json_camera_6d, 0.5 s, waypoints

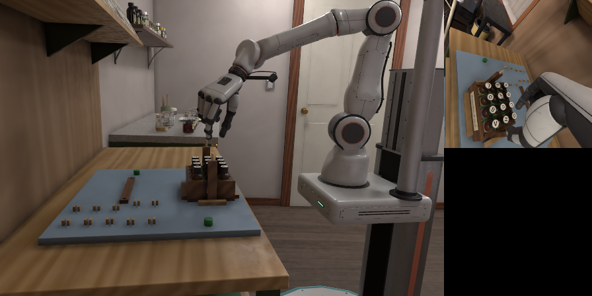R -18 -49 1041, -19 93 31, -63 13 -77, 26, tips 21 33 177, 21 100 179, 9 62 100, -14 57 91, -31 57 81. Base. Camera 365, 2 -98 -21
{"arm": {"position": [-0.018, -0.049, 1.041], "rotation": [0.756, 0.337, -0.561, -0.627, 0.130, -0.768], "gripper": 0.026, "thumb": [0.021, 0.033, 0.177], "index": [0.021, 0.100, 0.179], "middle": [0.009, 0.062, 0.100], "ring": [-0.014, 0.057, 0.091], "little": [-0.031, 0.057, 0.081]}, "base": [0.000, 0.000, 0.000]}

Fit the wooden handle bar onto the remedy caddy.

{"arm": {"position": [-0.051, -0.050, 1.032], "rotation": [0.708, 0.324, -0.628, -0.688, 0.114, -0.717], "gripper": 0.026, "thumb": [0.021, 0.033, 0.177], "index": [0.021, 0.100, 0.178], "middle": [0.008, 0.062, 0.106], "ring": [-0.014, 0.057, 0.093], "little": [-0.031, 0.056, 0.084]}, "base": [0.000, 0.000, 0.000]}
